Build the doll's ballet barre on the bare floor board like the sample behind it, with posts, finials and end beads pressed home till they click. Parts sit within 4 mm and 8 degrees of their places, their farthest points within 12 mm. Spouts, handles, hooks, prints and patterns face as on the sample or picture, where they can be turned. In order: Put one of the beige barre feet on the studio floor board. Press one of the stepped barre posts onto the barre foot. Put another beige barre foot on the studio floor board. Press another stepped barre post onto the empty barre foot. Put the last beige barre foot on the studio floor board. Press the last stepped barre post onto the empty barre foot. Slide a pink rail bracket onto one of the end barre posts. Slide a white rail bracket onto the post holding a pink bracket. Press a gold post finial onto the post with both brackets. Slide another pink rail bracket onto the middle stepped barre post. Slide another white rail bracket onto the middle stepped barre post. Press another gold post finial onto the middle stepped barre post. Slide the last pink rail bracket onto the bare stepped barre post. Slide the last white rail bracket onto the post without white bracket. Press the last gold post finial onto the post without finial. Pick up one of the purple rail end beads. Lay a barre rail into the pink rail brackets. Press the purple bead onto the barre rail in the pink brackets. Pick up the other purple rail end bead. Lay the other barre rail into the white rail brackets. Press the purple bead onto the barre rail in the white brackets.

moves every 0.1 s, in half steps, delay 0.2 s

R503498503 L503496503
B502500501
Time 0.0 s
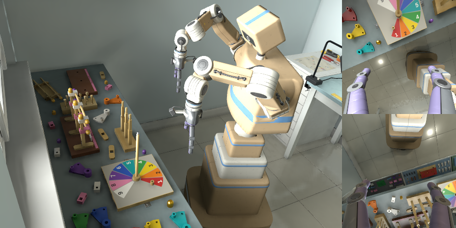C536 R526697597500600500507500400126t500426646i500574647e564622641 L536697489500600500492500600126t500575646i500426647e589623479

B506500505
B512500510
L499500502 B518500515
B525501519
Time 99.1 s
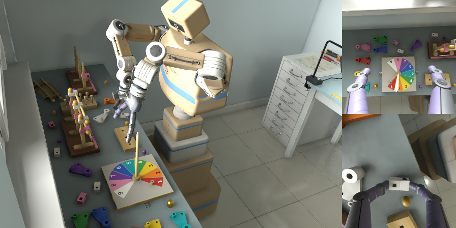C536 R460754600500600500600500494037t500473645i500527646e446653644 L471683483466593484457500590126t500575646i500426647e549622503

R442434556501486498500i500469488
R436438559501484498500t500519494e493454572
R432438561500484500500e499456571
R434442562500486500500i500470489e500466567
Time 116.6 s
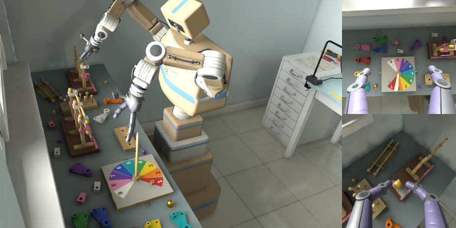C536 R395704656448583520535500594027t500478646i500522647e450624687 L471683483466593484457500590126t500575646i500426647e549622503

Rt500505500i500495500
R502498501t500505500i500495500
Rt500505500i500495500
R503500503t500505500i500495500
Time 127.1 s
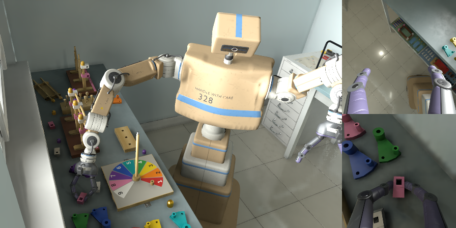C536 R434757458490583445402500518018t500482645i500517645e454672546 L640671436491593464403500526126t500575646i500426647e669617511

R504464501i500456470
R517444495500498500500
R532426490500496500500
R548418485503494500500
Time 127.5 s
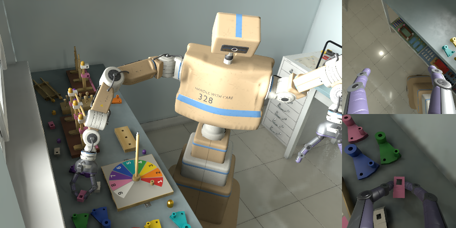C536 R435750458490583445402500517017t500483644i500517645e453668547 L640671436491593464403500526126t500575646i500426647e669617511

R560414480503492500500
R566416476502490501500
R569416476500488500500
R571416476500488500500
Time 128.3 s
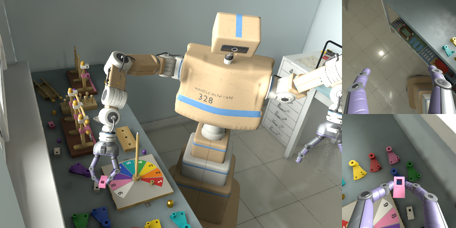C536 R460718448497583445400500505017t500483644i500517645e460650543 L640671436491593464403500525126t500575646i500426647e669617511

R570418477500490500500
R567422477499490502500
R565426478500490500500
R548444485500492500500
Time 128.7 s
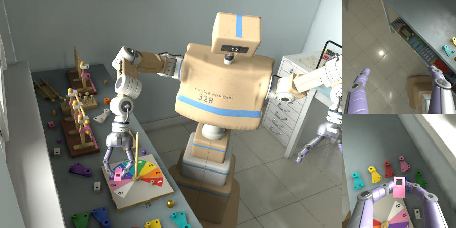C536 R475701442501583445400500497017t500483644i500517645e470642538 L640671436491593464403500525126t500575646i500426647e669617511

R533460491498494499500
R514480499
hold
hold
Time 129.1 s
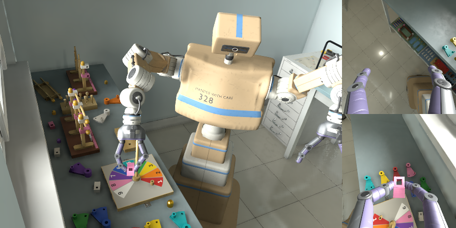C536 R484691439505583445400500492017t500483644i500517645e481636534 L641671436491593464403500526126t500575646i500426647e669617511

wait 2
R500498503
B500499497
B498496489
B495492476
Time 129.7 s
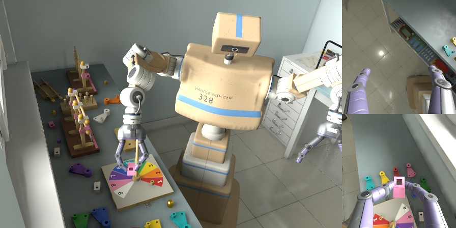C536 R484691439505583445400500492017t500483644i500517645e481636534 L640671436491593464403500526126t500575646i500426647e669617511

B492488463
B490484452
B489481442
B487479433
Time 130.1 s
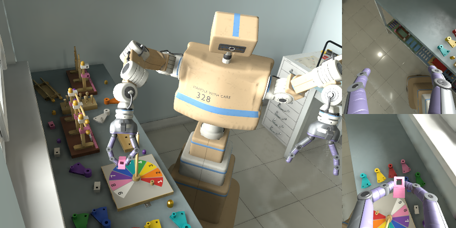C536 R473691448501583444400500499017t500483644i500517645e475636543 L629671435488593465405500532126t500575646i500426647e662617508

B485477428
B484475425
B484475425
B484475423
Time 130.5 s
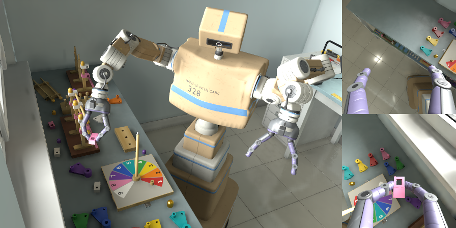C536 R438691484489583445402500520017t500483644i500517645e461636581 L587671437481593468414500552126t500575646i500426647e633617501

B485477426
B487479434
B488480440
B490484451
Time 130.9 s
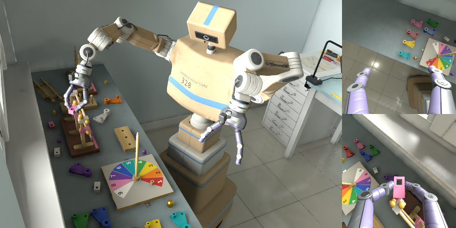C536 R415691522479583448408501539017t500483644i500517645e456636608 L552671448475593472426500567126t500575646i500426647e613617500

R503498503 B492488463
R504498501502500501500 B495492475
B498496487
B500497492
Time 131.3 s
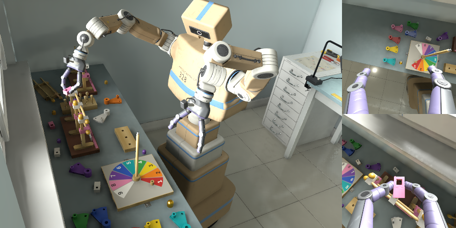C536 R402691555471583452415501553017t500483644i500517645e456636633 L526671460471593476437500578126t500575646i500426647e594617503

B501495486
B501490474
B502485462
B502481450
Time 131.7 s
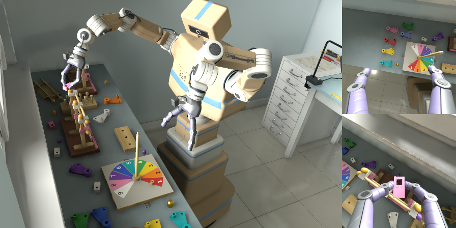C536 R399691563469583454417500556017t500483644i500517645e457636639 L520671463470593478441500580126t500575646i500426647e588617503

B502477440
B503474433
B503471426
B502471424
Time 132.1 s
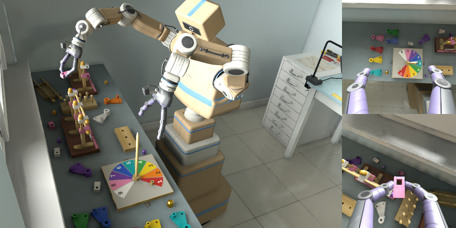C536 R387691598462583460428500569017t500483644i500517645e457636668 L489671480467593483455500589126t500575646i500426647e560617509

B502471423
B503472426
B503473430
B502475436
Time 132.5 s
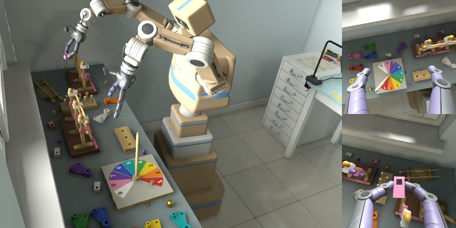C536 R381691643454583468443500582017t500483644i500517645e462636693 L457671506464593490474500597126t500575646i500426647e536617519

B502478443
B502482454
Rt500529484i500455469 B501487467
B501492479
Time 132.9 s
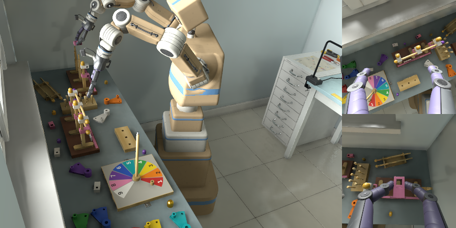C536 R384691690449583479462500592017t500483644i500517645e474636724 L429671540463593498495500600126t500575646i500426647e508617537

hold
hold
hold
hold
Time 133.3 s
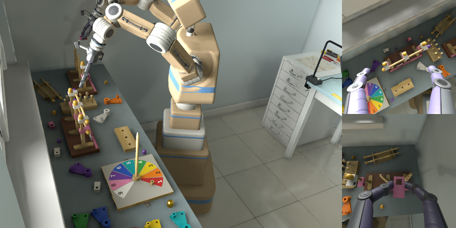C536 R386691701448583481466500594017t500483644i500516645e477636729 L424671550463593500500500600126t500575646i500426647e503617541

hold
R502506491500498500500
R501514477500496500500
R500526462500494500500
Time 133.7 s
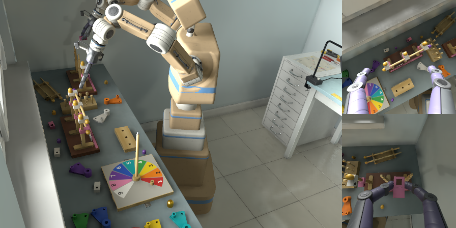C536 R386691700448583481466500594017t500483644i500516645e477637728 L424671549463593500500500600126t500575646i500426647e503617541

R500534449499494502500
R500538443499492502500
R499536448499492502500
R500528459499494502500
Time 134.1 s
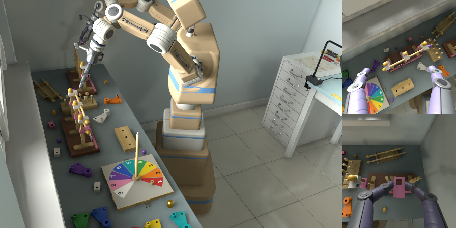C536 R385696692448583479463500593017t500483644i500516645e475639725 L424671549463593500500500600126t500575646i500426647e503617541

R500518474500496500500
R502506488
R504500498
hold
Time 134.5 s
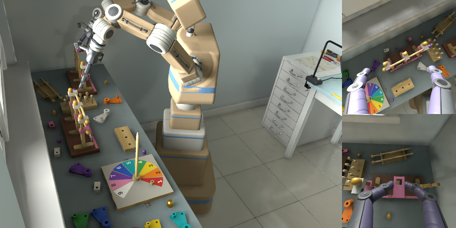C536 R384703683449583477459500591017t500483644i500516645e473643720 L424671549463593500500500600126t500575646i500426647e503617540

hold
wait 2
R505498504
R505498507
R505498507
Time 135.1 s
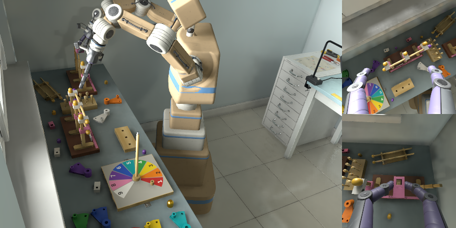C536 R384703683449583477458500591017t500483644i500516645e472643720 L424671549463593500500500600126t500575646i500426647e503617540

hold
hold
R504502501501500498500
R506506499503502497500
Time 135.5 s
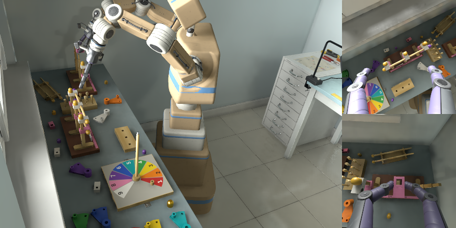C536 R384703683449583477458500591017t500483644i500516645e473643721 L424671549463593500500500600126t500575646i500426647e503617540

R504506501
hold
hold
R504498501
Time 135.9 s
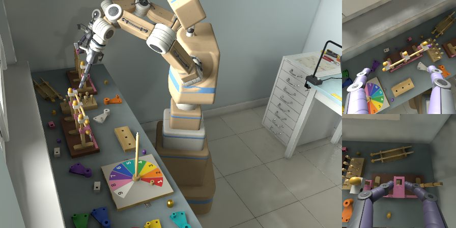C536 R384705683450584478459500591017t500483644i500516645e472644719 L424671549463593500500500600126t500575646i500426647e503617540

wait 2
R503504500500500497500
R501512498501500496500
R503520500
R504526501
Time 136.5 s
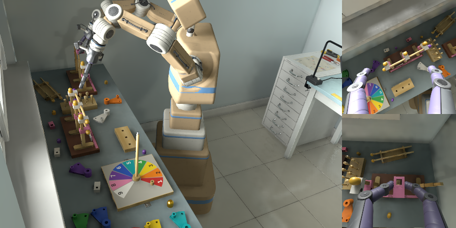C536 R384705683451584478459500591017t500483644i500516645e472644718 L424671549463593500500500600126t500575646i500426647e503617540

R506528502
R504528501
R503526503
R503530503
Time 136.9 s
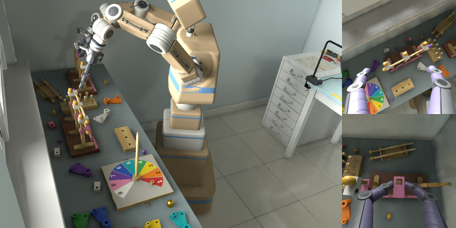C536 R384711683452585479459500591017t500483644i500516645e471647718 L424671549463593500500500600126t500575646i500426647e503617540

R503540503
R504554501
R504550501
R506538502
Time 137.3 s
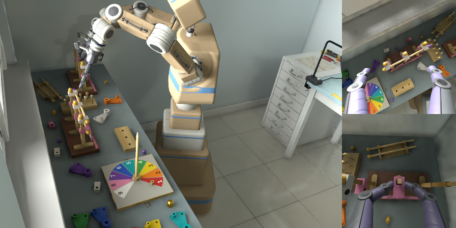C536 R384720683452585479459500591017t500483644i500516645e469653719 L424671549463593500500500600126t500575646i500426647e503617540

R504526501
R503516503
R503508503
hold
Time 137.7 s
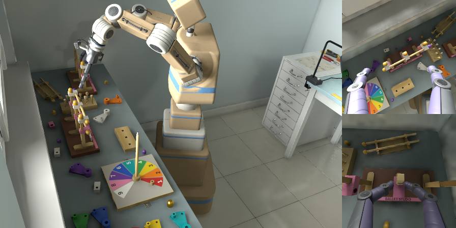C536 R384728683452585479459500591017t500483644i500516645e468656720 L424671549463593500500500600126t500575646i500426647e504617540

R504498501
hold
Rt500523490i500463478 L503498500500498500500t500495500i500506500
R503496503t500508497i500486495 L504504495503488500500t500488500i500512500
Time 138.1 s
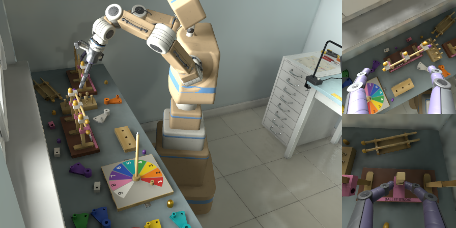C536 R384729683452585479459500591017t500483644i500516645e468657720 L424671549463593500500500600126t500575646i500426647e504617540

Rt500499500i500501500 L507512488507474498500t500488500i500512500
Rt500497500i500503500 L510522478511452496500t500490500i500511500
R504494501t500496500i500504500 L514532467515434497500t500493500i500511500
R510484503i500503500 L516540461517418498500t500495500i500511500
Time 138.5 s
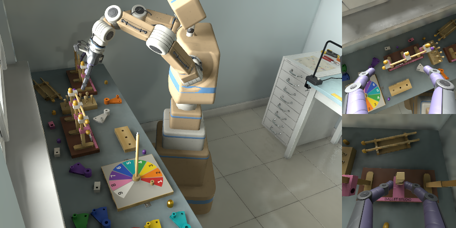C536 R384729683452585478459500591020t500481645i500518645e468656720 L424673547464593498486497599109t500563646i500438647e503618540

R521472506 L518544455518408500500t500495500i500511500e491518485
R535464508503496500500i500503500 L519546454520402501500t500494500i500511500e490518487
R550460505507492501500t500498501i500503501 L519546454517404504500t500493500i500511500e487524484
R570464493516484500500t500497501i500504501 L518548453516402505500t500492500i500511500e487522487
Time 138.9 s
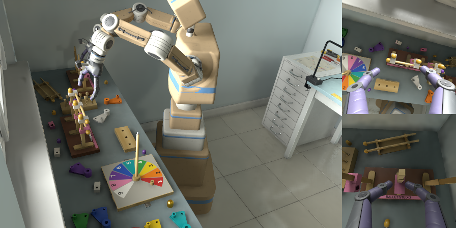C536 R388724684452585479458499591027t500478645i500522645e470652724 L428684536470595489425484564087t500555646i500452647e502623534

R589472482524476499500t500497501 L518546453514402509500t500492500i500512500e488520490
R594480476527472499500 L518546453512402510500t500492500i500512500e485522490
R595486475527470499500t500498500 L519548451511400512500t500492500i500512500
R590490475525470497500 L517546454509402515500t500492500i500505500
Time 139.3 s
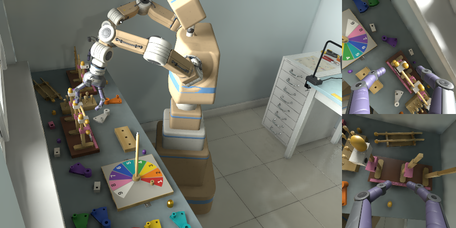C536 R402719681454587484447488584033t500475646i500525646e473644728 L431693526476595481403476505067t500547646i500463647e501626531

R590494475527470496500 L517546454507402516500t500489500i500506500
R591494474527470496500 L517548454505402519500t500488500
R591492471525470495500 L518548453502402523500t500492500i500501500e484524495
R588492474523472493500 L519546454501402524500t500492498i500515496e486520499
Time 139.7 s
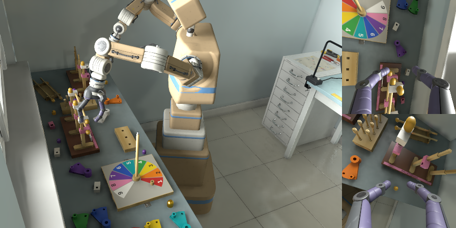C536 R424717675458590492428472564035t500473646i500525646e478634725 L434706514484594471435468431045t500534647i500472647e498635526

R584494476523472493500 L517544454500404526500t500496500i500501500e483528496
R566496482518478494500 L517546454499404527500t500491498i500512497e482536493
R547496487512484494500 L518546453496404530500t500500501i500494501
R524498496 L517546454495406532500t500501500i500495501
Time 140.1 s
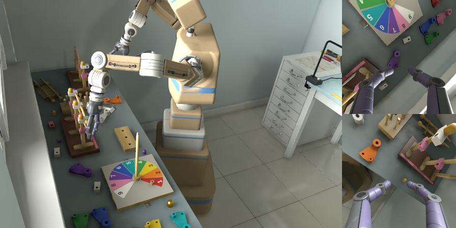C536 R440716669462592499416466543035t500473646i500525646e481627717 L438716503491592462503462407030t500526646i500479646e495640525

R510498500503498500500 L517546454492406535500
L517548454491406536500
L518548453490408538500
L518548453487410541500
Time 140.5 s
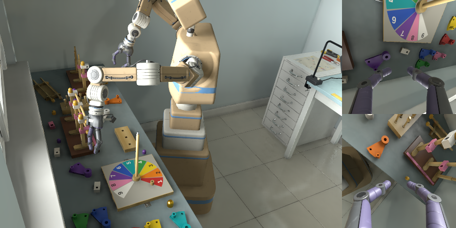C536 R443716668463593500415466539035t500473646i500525646e482627715 L441726494498589455562466430035t500526646i500475647e493647523

L518550453484412541500
L517550457485424537500
L513548465488440531500
L511542473492462522500
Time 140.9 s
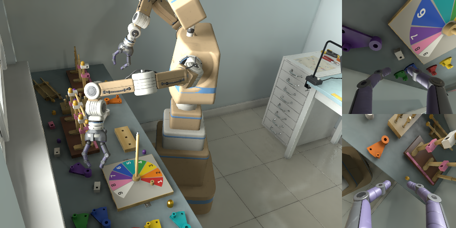C536 R443716668463593500415466540035t500473646i500525646e482627715 L444737483505585447598486487036t500527646i500474647e490657523

L507532482496480512500
L505516494
L502502501
L503496503
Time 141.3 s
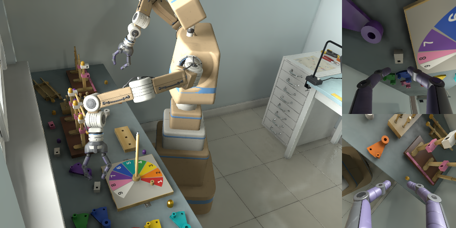C536 R443716668463593500415466540035t500473646i500525646e482627715 L446747477508583445599500513036t500527646i500474647e487665523

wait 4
R502496501
L503494505
R503498500
R502498501
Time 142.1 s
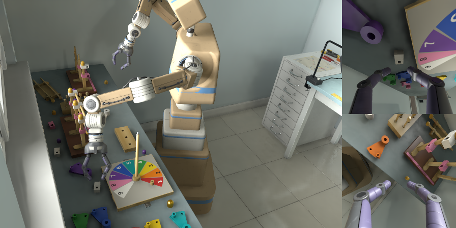C536 R443716668463593500415466540035t500473646i500525646e482627715 L446747477508583445599500513036t500527646i500474647e488665523

R502498501
hold
L503498503
L505512497
L506528492499500502500
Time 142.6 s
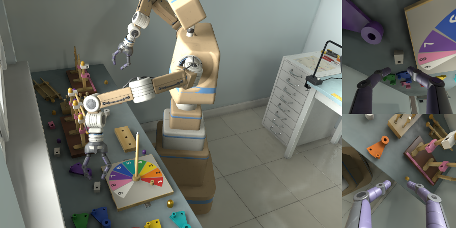C536 R443716668463593500415466540035t500473646i500525646e482627715 L446746477508583445599499513036t500527646i500474647e488665523

L506536489
L506536489t500495500i500506500
L505526494t500497500i500505499
L505518497t500486496i500521493
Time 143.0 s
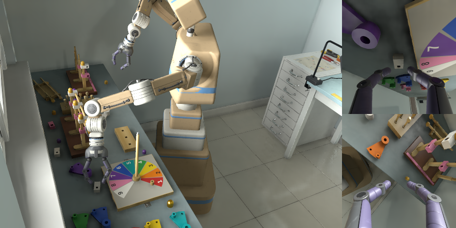C536 R443716668463593500415466540035t500473646i500525646e482627715 L446752475507583444599500513036t500527646i500474647e487669523

L503506500t500496500i500505500
Lt500497501i500502501
Lt500491497i500513496
Lt500477489i500533482
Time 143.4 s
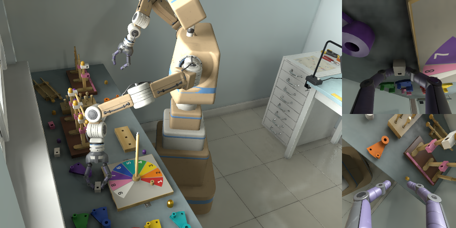C536 R443716668463593500415466540035t500473646i500525646e482627715 L447757474507583444599500513020t500520645i500483645e487672524

Lt500469482i500544470
L503494503t500472484i500541472
L503482503t500471484i500543472
L505464507t500471484i500543471
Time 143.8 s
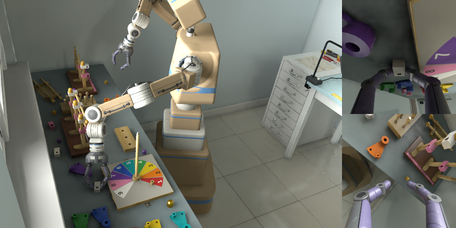C536 R443716668463593500415466540035t500473646i500525646e482627715 L446757474507583444599500513017t500518645i500484645e487672524

L507446526503506500500t500470484i500545470
L509434549508512499500
L510432570513518500500
L511432584514522499500
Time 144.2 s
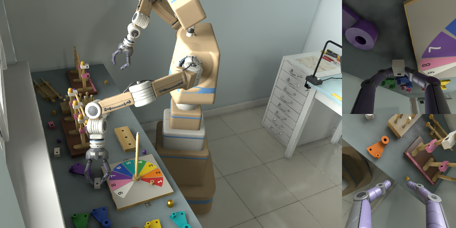C536 R443716668463593500415466540035t500473646i500525646e482627715 L447751476506583445599500511017t500517644i500484645e489668521

L514436591514524499500
L513440595516524500500
L511442597516524500500
L509442597516526500500
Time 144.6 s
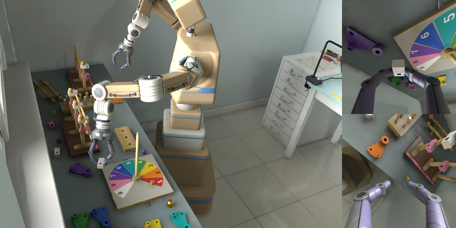C536 R443716668463593500415466540035t500473646i500525646e482627715 L448737493497588453600500495017t500517644i500484645e497657516

L503440598514528501500t500471485i500544471
L496440597514528501500e507442523
L489440596514528501500e503434534
L481442593513528503500e499446533
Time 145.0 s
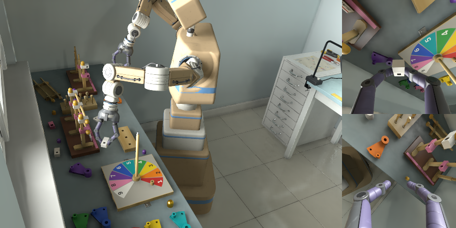C536 R443716668463593500415466540035t500473646i500525646e482627715 L449726513488592463597503476017t500517644i500484645e502645517

L474440592512528504500e493460531
L465440590512528504500e488468531
L459444585512528504500e485474534
L452442585512528507500e484476536
